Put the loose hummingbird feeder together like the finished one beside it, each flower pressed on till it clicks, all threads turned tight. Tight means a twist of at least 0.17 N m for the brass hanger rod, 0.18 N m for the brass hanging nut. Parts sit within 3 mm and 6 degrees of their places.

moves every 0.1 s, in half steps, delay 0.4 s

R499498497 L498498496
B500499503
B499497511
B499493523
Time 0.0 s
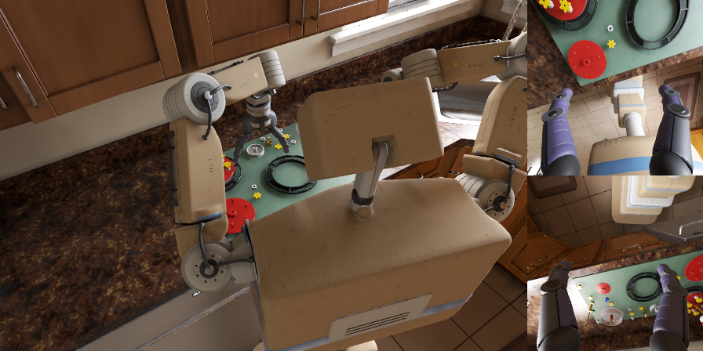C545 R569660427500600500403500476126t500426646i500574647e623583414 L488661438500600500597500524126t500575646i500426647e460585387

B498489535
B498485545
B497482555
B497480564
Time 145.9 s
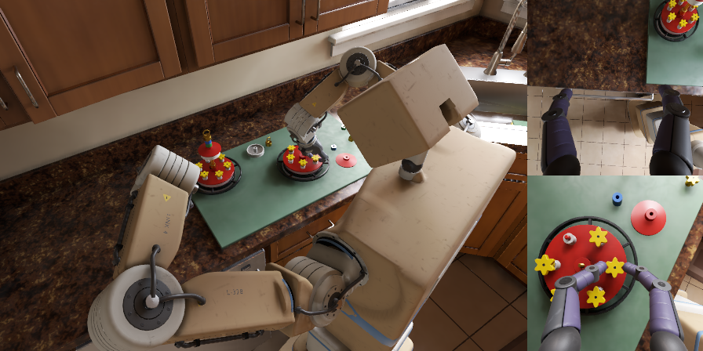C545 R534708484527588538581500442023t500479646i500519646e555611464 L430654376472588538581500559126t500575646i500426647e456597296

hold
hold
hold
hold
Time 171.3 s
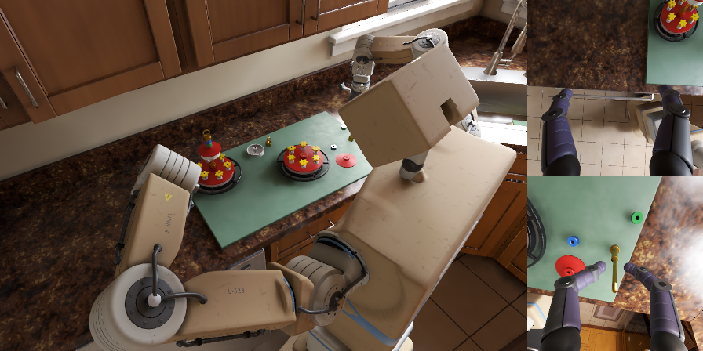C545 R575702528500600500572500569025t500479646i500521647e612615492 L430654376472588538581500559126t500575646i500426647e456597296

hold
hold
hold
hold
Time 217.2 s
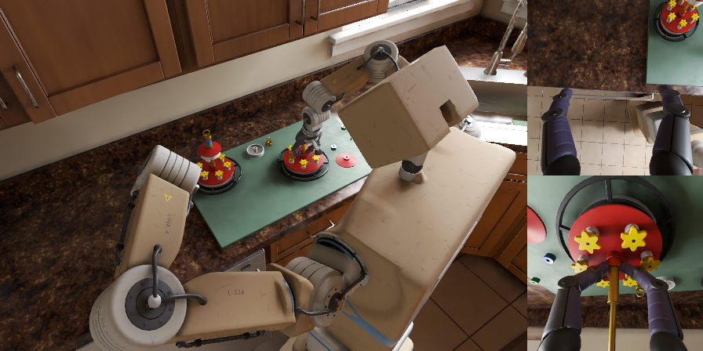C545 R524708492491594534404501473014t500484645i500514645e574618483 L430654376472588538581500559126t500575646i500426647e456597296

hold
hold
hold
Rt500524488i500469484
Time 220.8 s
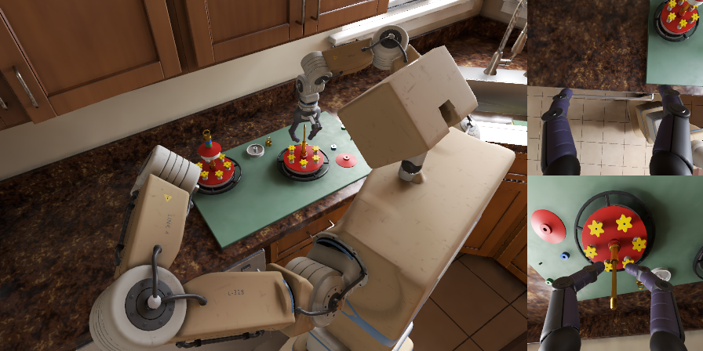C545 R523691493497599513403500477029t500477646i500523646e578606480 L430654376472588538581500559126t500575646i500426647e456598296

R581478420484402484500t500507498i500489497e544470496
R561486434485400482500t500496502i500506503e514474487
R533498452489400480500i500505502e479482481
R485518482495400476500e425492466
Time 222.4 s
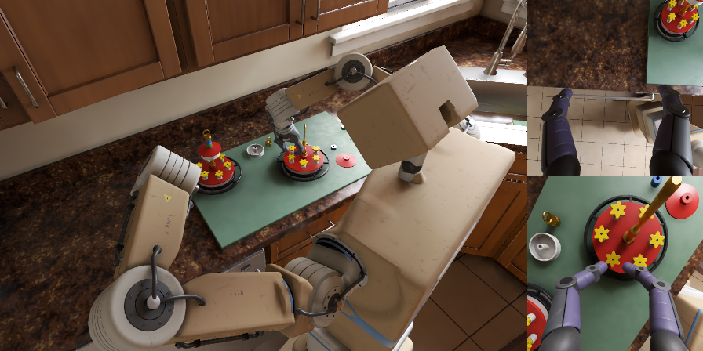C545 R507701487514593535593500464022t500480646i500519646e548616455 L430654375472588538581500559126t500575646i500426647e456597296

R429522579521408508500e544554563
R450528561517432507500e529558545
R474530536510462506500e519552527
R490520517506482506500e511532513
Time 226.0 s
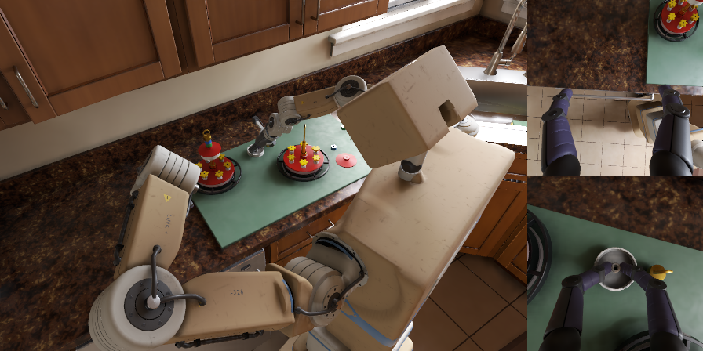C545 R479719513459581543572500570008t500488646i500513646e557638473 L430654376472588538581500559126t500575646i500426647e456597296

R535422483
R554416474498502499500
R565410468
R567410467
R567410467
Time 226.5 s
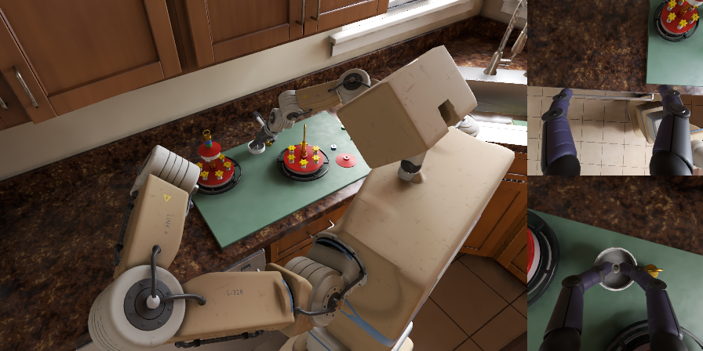C545 R482710512459580543572500570008t500488646i500513646e561630476 L430654376472588538581500559126t500575646i500426647e456597296

R568410466
R566414466
R567410467
R565412468
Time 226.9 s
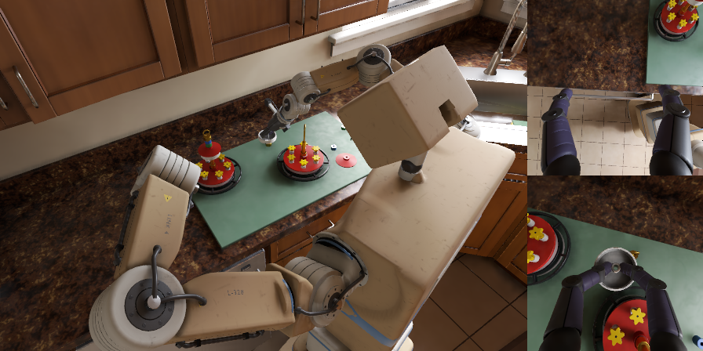C545 R494692505459580543572500569008t500489646i500513646e574615482 L430654376472588538581500559126t500575646i500426647e456598296

R561420471
R546448476e536462491
R531476486e521474491
R517494491e507488495
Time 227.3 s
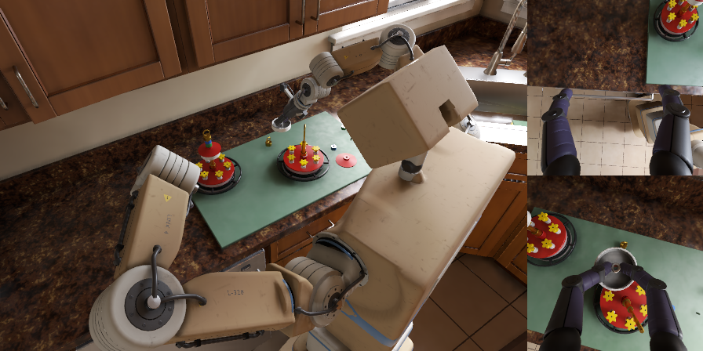C545 R507674499459581543572500569008t500489646i500513646e586604483 L430654376472588538581500559126t500575646i500426647e456598296

Re501498498
hold
hold
hold
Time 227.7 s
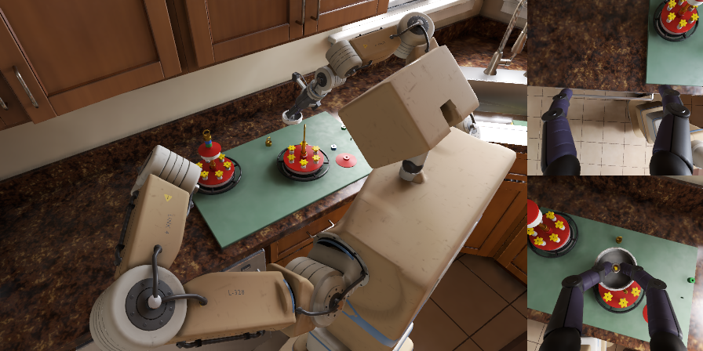C545 R514668496459581542572500569008t500489646i500513646e591598481 L430654376472588538581500559126t500575646i500426647e456597296

hold
R503498499
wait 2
R524500491
R546504485
R554504483501500503500e537490503
R546504485e533482496
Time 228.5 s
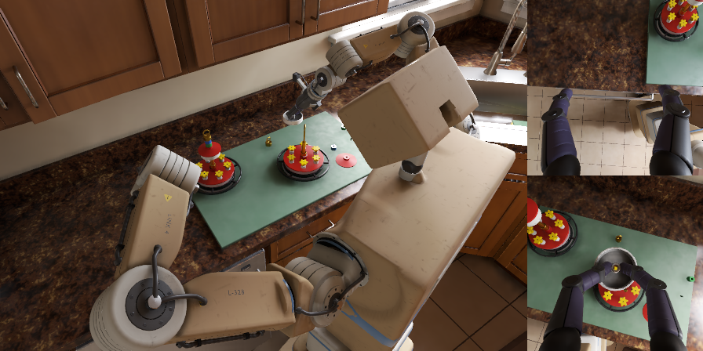C545 R514668495460581542572500569008t500489646i500513646e591598481 L430654376472588538581500559126t500575646i500426647e456598296

R529506489500500500500
R512508495
R503512499
R503512499
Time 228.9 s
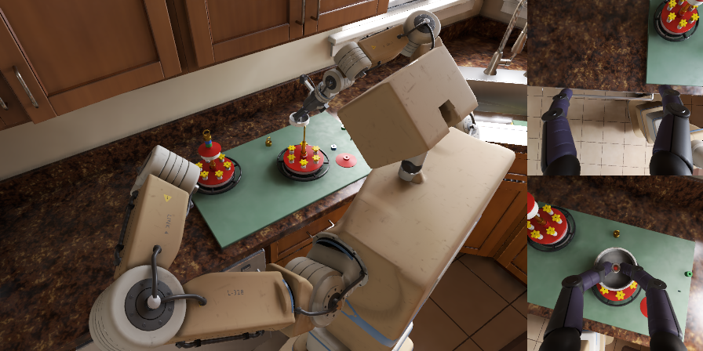C545 R521669493459580543572501569008t500489646i500513646e598596481 L430654376472588538581500559126t500575646i500426647e456597296

R503506499
hold
hold
hold
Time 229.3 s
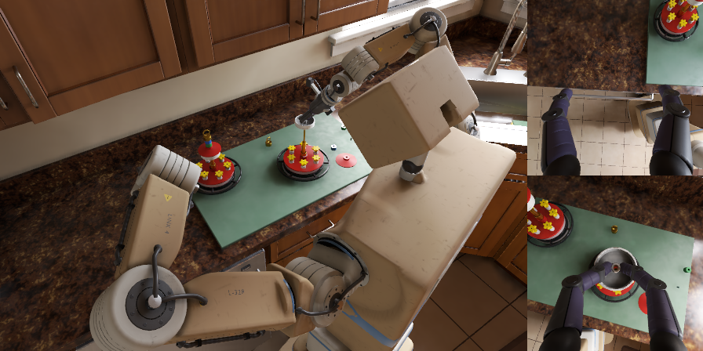C545 R524671492459581543572500569008t500489646i500513646e598597482 L430654376472588538581500559126t500575646i500426647e456597296

R503522499
R503546499
R503562499
R503562499
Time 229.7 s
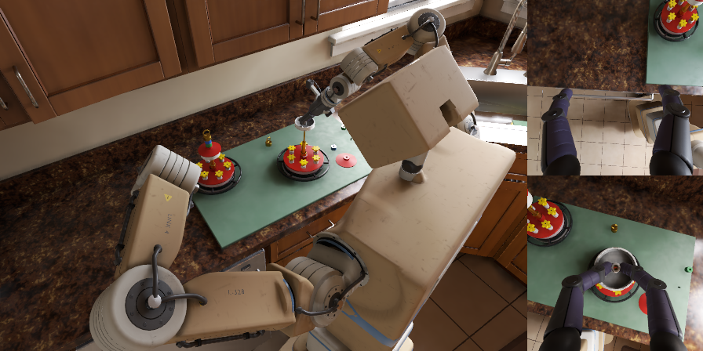C545 R524672492459581543572500569008t500489646i500513646e598597482 L430654376472588538581500559126t500575646i500426647e456597296

R504556498
R504548498
R504530498
hold
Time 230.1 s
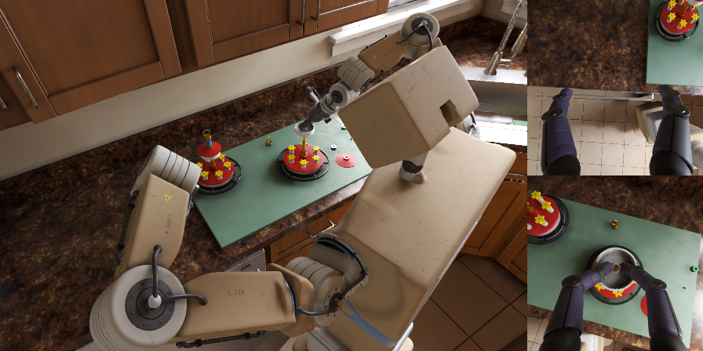C545 R524682492459581543572500569008t500489646i500513646e594603485 L430654376472588538581500559126t500575646i500426647e456597296

hold
hold
Rt500507497i500488495
Rt500503499i500496499
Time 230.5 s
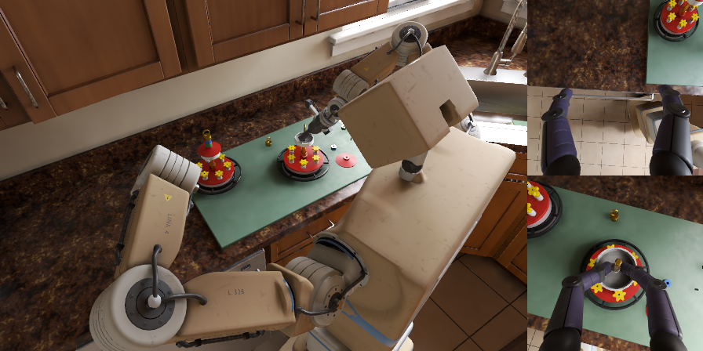C545 R524690492459581543572500569008t500489646i500513646e592607486 L430654376472588538581500559126t500575646i500426647e456597296

Rt500499500i500501500
Rt500497500i500503500
R503498499t500495500i500505500
Rt500493500i500506500
Rt500495500i500503500
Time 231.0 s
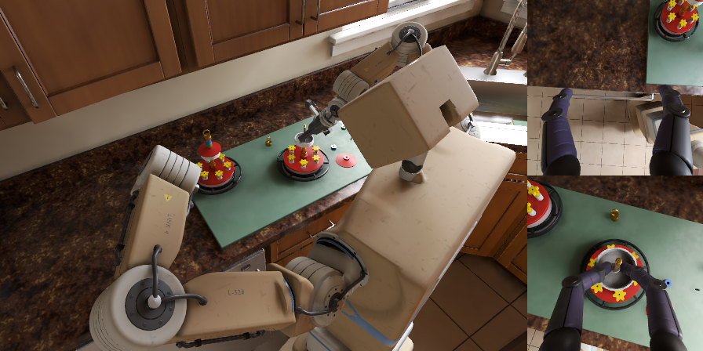C545 R524690492459581543572500569009t500488646i500514646e592607486 L430654376472588538581500559126t500575646i500426647e456597296

hold
hold
hold
R503484499
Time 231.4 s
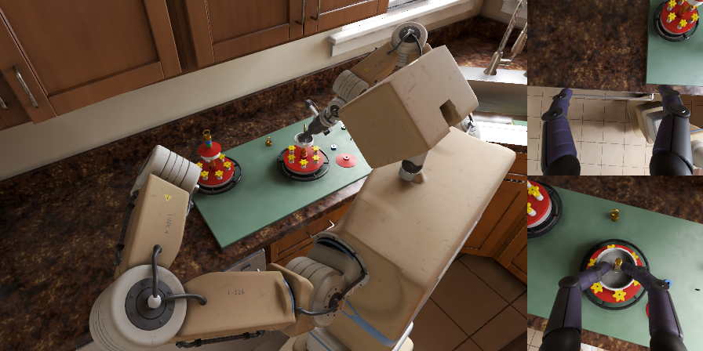C545 R524690492459581543572500569020t500482646i500519646e592607486 L430654376472588538581500559126t500575646i500426647e456597296

R503470499e507480492
R503466499e508478491
R503474499
R503484499
hold
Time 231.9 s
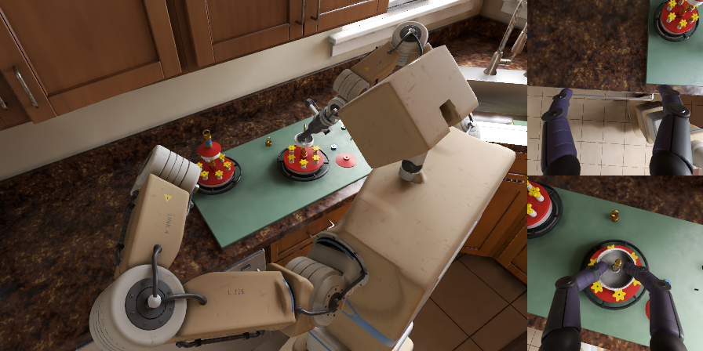C545 R524687492459581543572500569022t500480646i500519646e593605486 L430654376472588538581500559126t500575646i500426647e456597296

hold
hold
Rt500497501i500503501
Rt500484504i500516504
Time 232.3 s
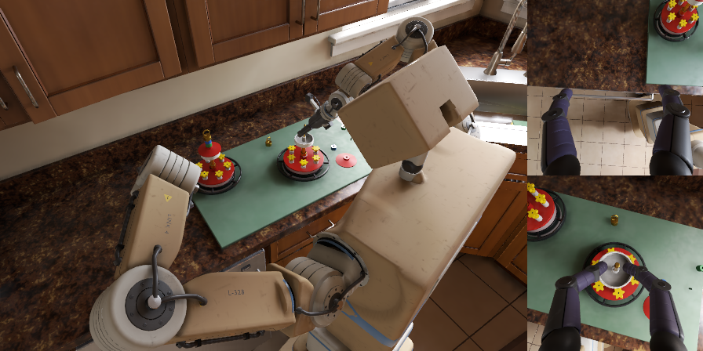C545 R524684492459581543572500569022t500480646i500519646e594603485 L430654376472588538581500559126t500575646i500426647e456597296

Rt500465505i500535505
Rt500457501i500547500
Rt500462497i500541496
hold
Rt500487496
hold
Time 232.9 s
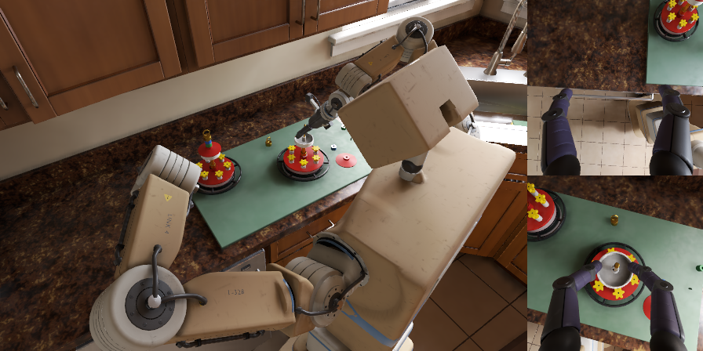C545 R524684492459581543572500569051t500465650i500533650e594603485 L430654376472588538581500559126t500575646i500426647e456597296

hold
R507486500t500512500i500488500
R512474500498498499500t500513500
R513468501t500512500i500489500
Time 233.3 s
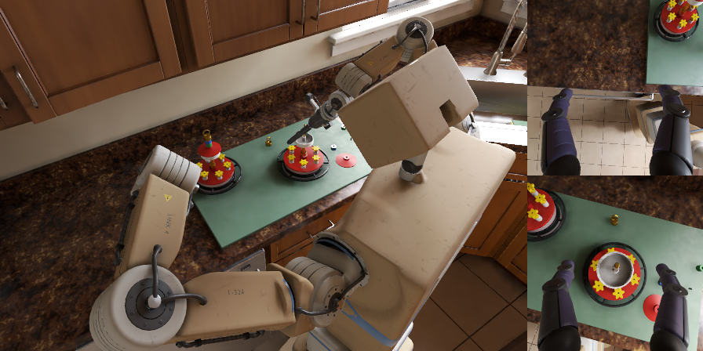C545 R524684492459581543572500569126t500426647i500573647e594603485 L430654376472588538581500559126t500575646i500426647e456597296

R516470500498500496500t500508499i500490499
R530480504493500492500t500506500i500489500
R545490506490500490500t500506500i500489500
R554496506488500489500t500506500i500488500
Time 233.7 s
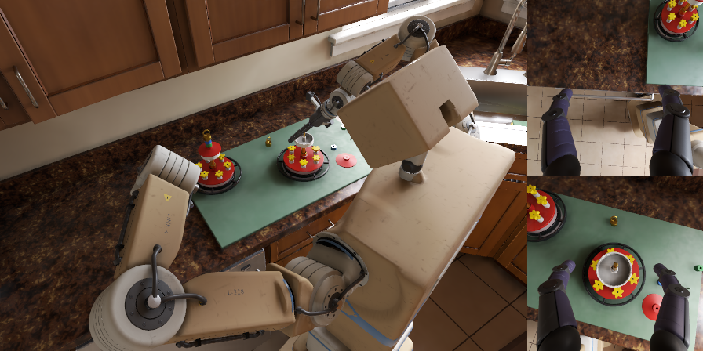C545 R525682492459581542572500569113t500434647i500564647e596602485 L430654376472588538581500559126t500575646i500426647e456597296

R554500506488500489500t500507500i500489496
R552510507486500488500t500507500i500489492
R547522507486500488500t500508500i500487485
R545530506488500489500t500508497i500488487
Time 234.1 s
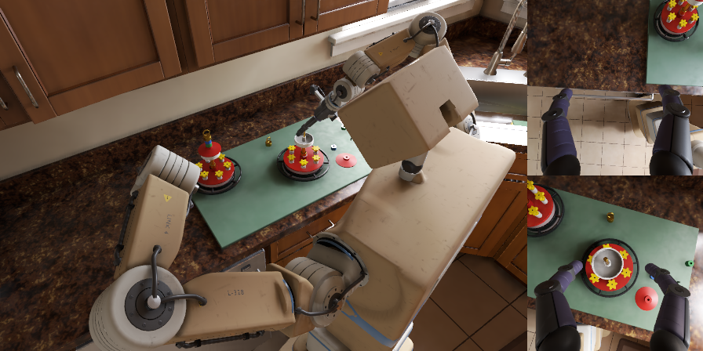C545 R531678493463585538572500570091t500444646i500551647e605600485 L430654376472588538581500559126t500575646i500426647e456597296

R544532504488500489500t500508494i500489491
R544534504488502489500t500508491i500491497e515514506
R541536505488502489500t500511488i500496499
R537536503488500489500t500511490i500496500
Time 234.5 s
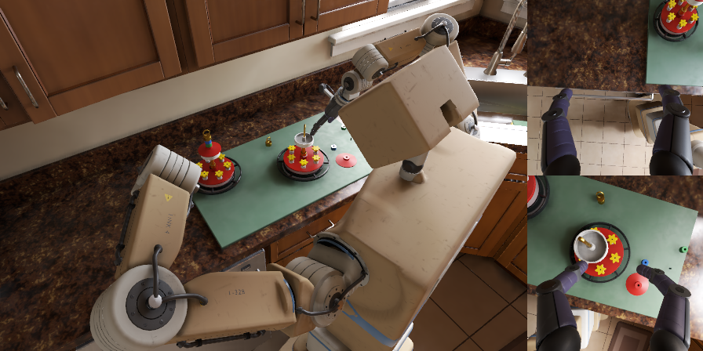C545 R540681494470590531572500570069t500451646i500537639e611603487 L430654376472588538581500559126t500575646i500426647e456597296

R536538505486500488500t500509493
R535540504488500489500t500507497
R532542505488500489500t500505499
R530544504488500489500t500495503i500497499
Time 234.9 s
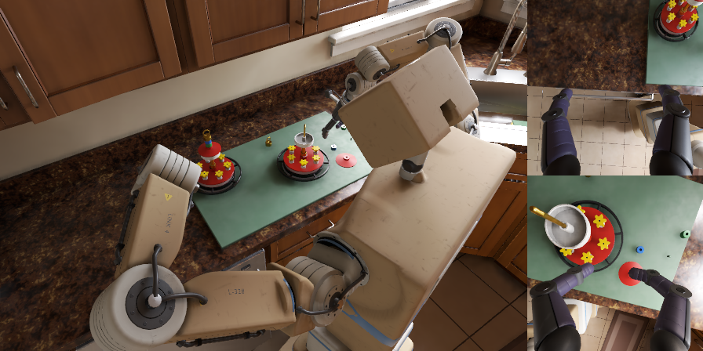C545 R550689496478595522572500569044t500465635i500526631e615607489 L430654376472588538581500559126t500575646i500426647e456597296

R529544503488500489500t500502500i500501500
R527544502488500489500i500501500
R527544502490500490500i500501500
R526544503490500490500
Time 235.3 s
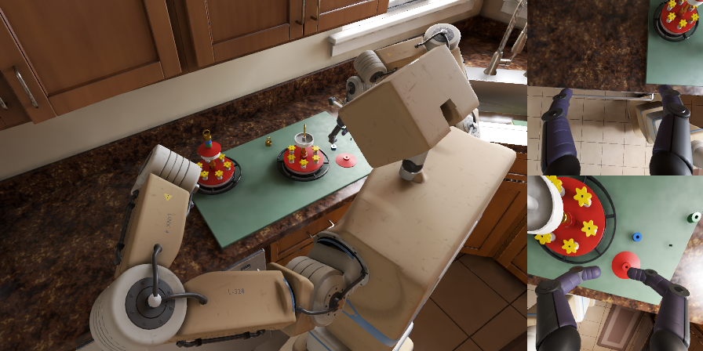C545 R556697496486598514572500569034t500473630i500524631e616611490 L430654376472588538581500559126t500575646i500426647e456597296

R524540502490500490500
R518534501492500493500
R509526501498500496500e492526507
R505524499499500497500e490524506
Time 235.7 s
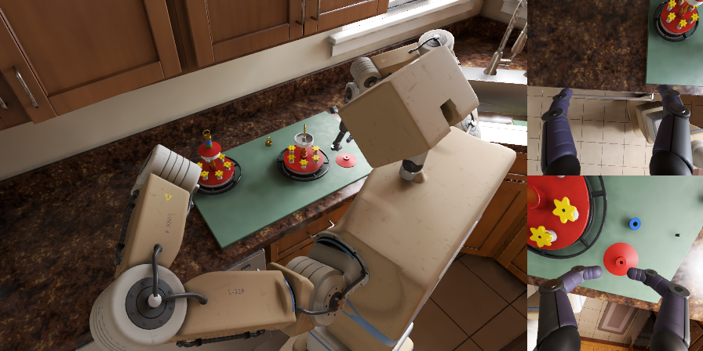C545 R562708497495600505572500569032t500475630i500524630e615617492 L430654376472588538581500559126t500575646i500426647e456597296

R505520499
R503510499
R503502499500500500500
R501498498
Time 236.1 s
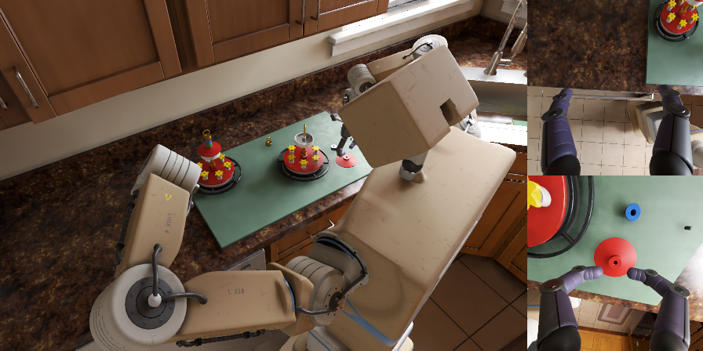C545 R565715498500600501572500569032t500475630i500524630e613622493 L430654376472588538581500559126t500575646i500426647e456598296

hold
hold
hold
hold
R499496497
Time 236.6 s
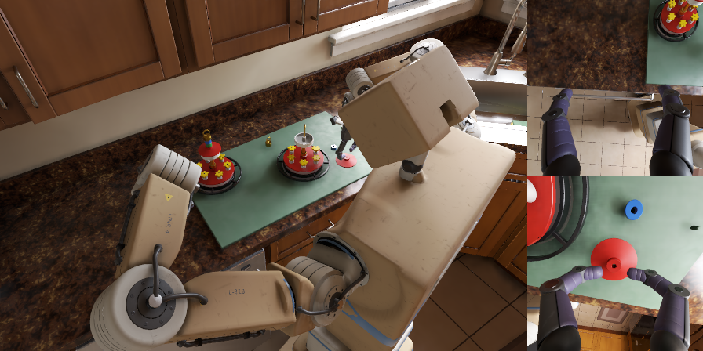C545 R565718498500600500572499570032t500475630i500524630e613623494 L430654376472588538581500559126t500575646i500426647e456597296

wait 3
R504510498
R504522498
R504526498
R502520497499500502500
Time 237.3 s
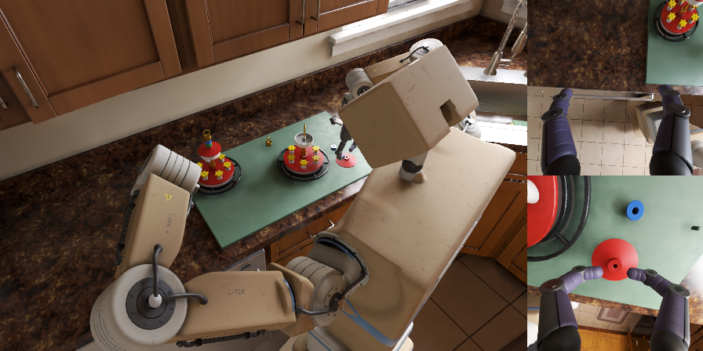C545 R565717498500600501572499570032t500475630i500524630e612622494 L430654376472588538581500559126t500575646i500426647e456597296

R502512497
hold
hold
hold
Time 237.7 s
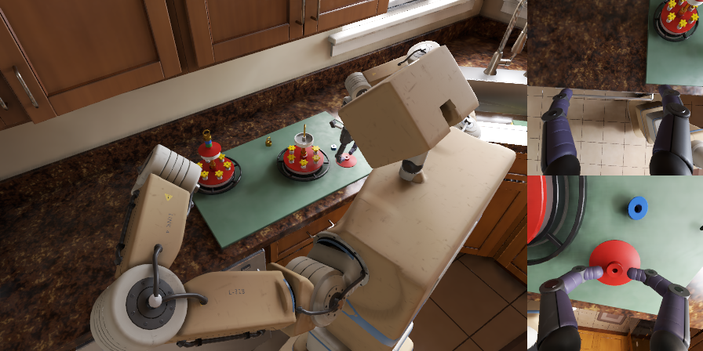C545 R565722497500600500572500570032t500475630i500524630e612624494 L430654376472588538581500559126t500575646i500426647e456597296

Rt500504500i500495500
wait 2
Rt500503500i500495500
Rt500503500i500495500
hold
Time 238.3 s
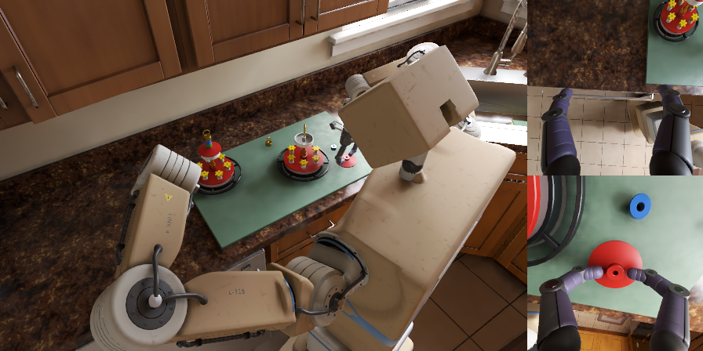C545 R565723497500600500572500570031t500476630i500523630e612626494 L430654376472588538581500559126t500575646i500426647e456597296

Rt500503500i500501500
R501500498t500500499i500497499
Rt500502498i500493497
Rt500504497i500489495
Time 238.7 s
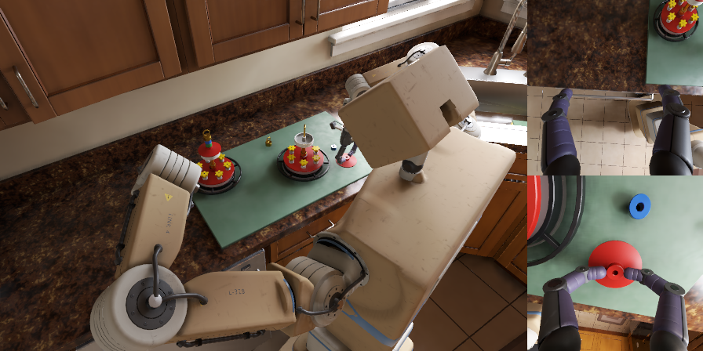C545 R565723497500600500572500570021t500481630i500518631e612625494 L430654376472588538581500559126t500575646i500426647e456597296

Rt500505497
Rt500506498i500490496
hold
hold
R497468498
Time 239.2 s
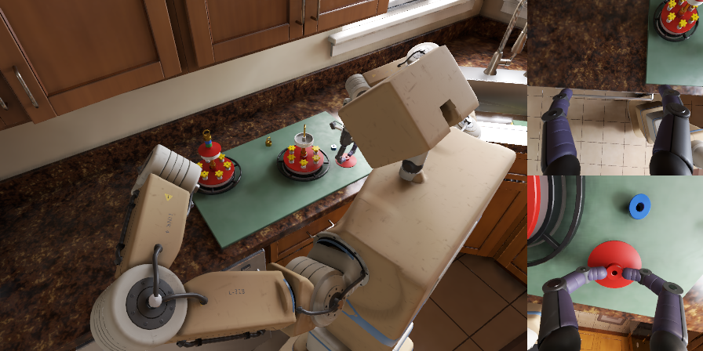C545 R565723497500600500572500570018t500481629i500516630e612626494 L430654376472588538581500559126t500575646i500426647e456597296

R486436496
R466408492
R448400486
R434394482
R434396482e437430473
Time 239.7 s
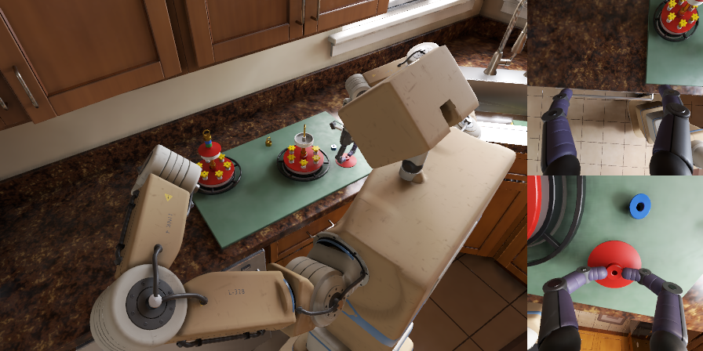C545 R565719497499600500572500570018t500481630i500516630e612623494 L430654376472588538581500559126t500575646i500426647e456597296

R432394481e434416459
R437394482e435420453
R437396482e436428447
R440402484e437438445
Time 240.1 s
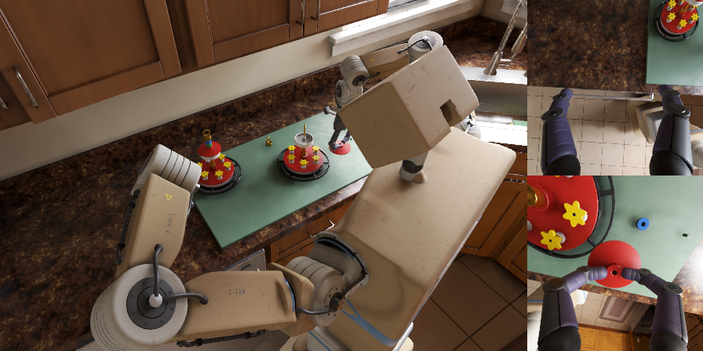C545 R554700495499600500572500570018t500481630i500516630e603611490 L430654376472588538581500559126t500575646i500426647e456597296

R453432489e447460456
R470466492
R489490496
hold
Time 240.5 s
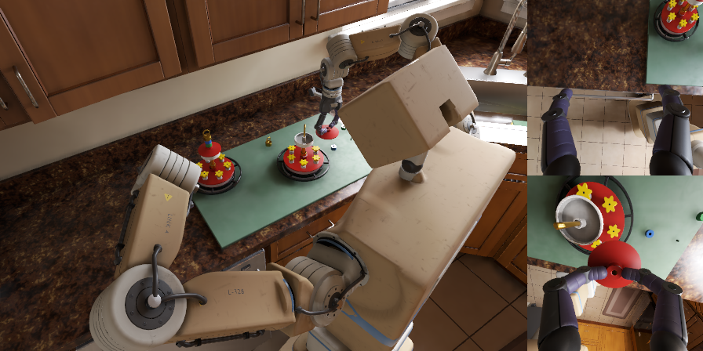C545 R542681492500600500572500570018t500481630i500516630e595599482 L430654376472588538581500559126t500575646i500426647e456597296

hold
hold
R503498499
hold
